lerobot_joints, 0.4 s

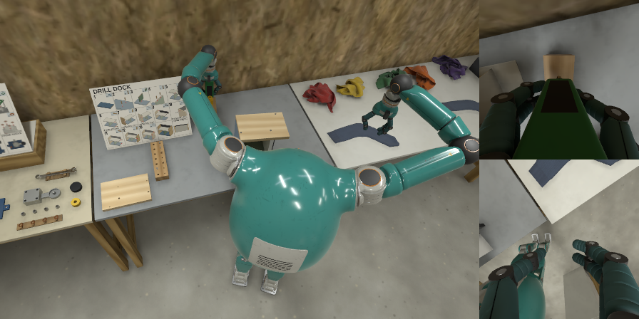R joints 101 87 -73 113 -68 96 -40, 382 -298 313, -1 0 -100, -1 -100 0, 40, tips 0 -29 145, 12 28 147, -12 28 147. L joints 88 66 -89 52 -74 80 -71, 562 465 151, 0 0 -100, 28 -96 0, 35, tips 0 26 144, 12 -26 146, -12 -25 146. Torso joints 487. Base. Camera -587 111 1235, 58 8 -81, 23 -97 7
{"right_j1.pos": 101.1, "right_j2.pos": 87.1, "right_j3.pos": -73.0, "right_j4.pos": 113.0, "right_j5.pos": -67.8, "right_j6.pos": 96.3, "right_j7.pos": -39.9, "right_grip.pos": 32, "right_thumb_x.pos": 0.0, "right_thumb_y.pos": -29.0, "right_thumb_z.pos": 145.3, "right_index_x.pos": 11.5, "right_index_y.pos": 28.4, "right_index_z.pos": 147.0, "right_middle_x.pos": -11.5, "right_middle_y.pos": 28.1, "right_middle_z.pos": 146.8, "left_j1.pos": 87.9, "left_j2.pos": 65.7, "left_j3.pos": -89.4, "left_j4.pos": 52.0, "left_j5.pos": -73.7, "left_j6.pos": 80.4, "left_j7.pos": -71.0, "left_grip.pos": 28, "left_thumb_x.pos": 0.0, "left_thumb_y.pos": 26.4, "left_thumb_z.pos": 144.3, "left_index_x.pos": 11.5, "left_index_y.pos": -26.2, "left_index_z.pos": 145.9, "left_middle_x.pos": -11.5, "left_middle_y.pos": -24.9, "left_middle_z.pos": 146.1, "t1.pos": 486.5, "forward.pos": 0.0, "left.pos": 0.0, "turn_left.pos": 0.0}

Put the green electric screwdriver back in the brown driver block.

{"right_j1.pos": 101.1, "right_j2.pos": 87.1, "right_j3.pos": -73.0, "right_j4.pos": 113.0, "right_j5.pos": -67.8, "right_j6.pos": 96.3, "right_j7.pos": -39.9, "right_grip.pos": 32, "right_thumb_x.pos": 0.0, "right_thumb_y.pos": -28.3, "right_thumb_z.pos": 145.1, "right_index_x.pos": 11.5, "right_index_y.pos": 29.3, "right_index_z.pos": 146.9, "right_middle_x.pos": -11.5, "right_middle_y.pos": 29.0, "right_middle_z.pos": 146.7, "left_j1.pos": 86.7, "left_j2.pos": 65.4, "left_j3.pos": -89.3, "left_j4.pos": 52.0, "left_j5.pos": -73.8, "left_j6.pos": 79.1, "left_j7.pos": -70.9, "left_grip.pos": 16, "left_thumb_x.pos": 0.0, "left_thumb_y.pos": -16.9, "left_thumb_z.pos": 119.1, "left_index_x.pos": 11.5, "left_index_y.pos": 9.1, "left_index_z.pos": 130.1, "left_middle_x.pos": -11.5, "left_middle_y.pos": 10.4, "left_middle_z.pos": 129.8, "t1.pos": 486.7, "forward.pos": 0.1, "left.pos": 0.1, "turn_left.pos": 0.0}
